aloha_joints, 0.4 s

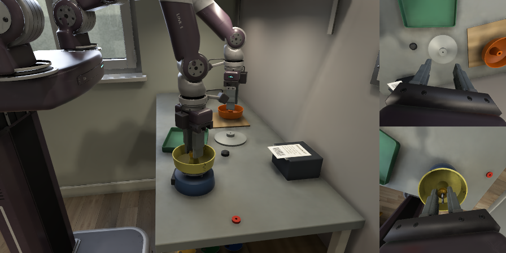R joints -6 36 37 93 -1 14 154, 413 -152 110, -1 0 -100, 55 -84 0, 24. L joints -9 61 15 57 0 47 -14, 579 107 145, 0 0 -100, 40 92 0, 55. Torso joints 756. Base. Camera 363 -721 437, 7 91 -41, 100 -8 -2
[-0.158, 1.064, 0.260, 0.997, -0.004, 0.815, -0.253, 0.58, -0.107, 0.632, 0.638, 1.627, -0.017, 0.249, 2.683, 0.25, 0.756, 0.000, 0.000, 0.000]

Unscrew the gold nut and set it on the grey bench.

[-0.158, 1.067, 0.257, 0.993, -0.004, 0.819, -0.253, 0.58, -0.108, 0.643, 0.630, 1.627, -0.021, 0.246, 1.798, 0.00, 0.756, 0.000, 0.000, 0.000]
